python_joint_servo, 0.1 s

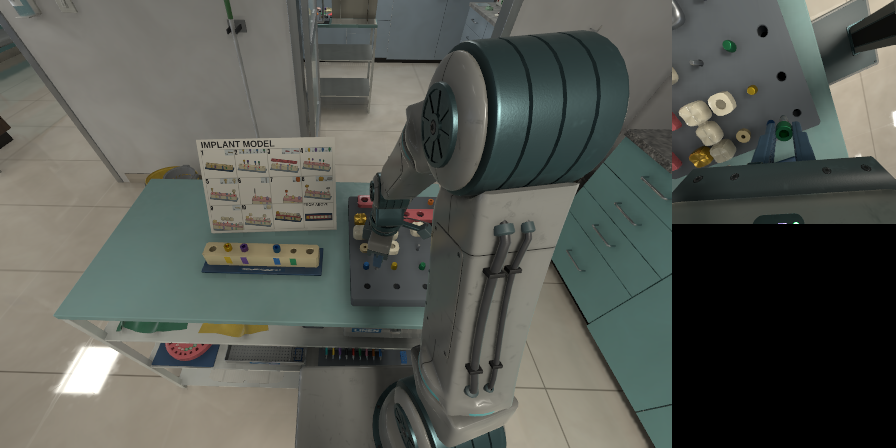R joints -16 14 -11 132 5 35 -69, 410 35 145, -1 0 -100, -94 34 1, 21. Torso joints 587. Base. Camera 2 149 736, 66 -1 -75, -2 -100 0
arm.servo_j([-0.280, 0.245, -0.198, 2.305, 0.080, 0.610, -1.205])
arm.gripper.move(0.021)
torso.move(0.587)
base.move(0.000, 0.000, 0.000)

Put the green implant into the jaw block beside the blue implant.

arm.servo_j([-0.322, 0.299, -0.101, 2.214, 0.053, 0.642, -1.567])
arm.gripper.move(0.000)
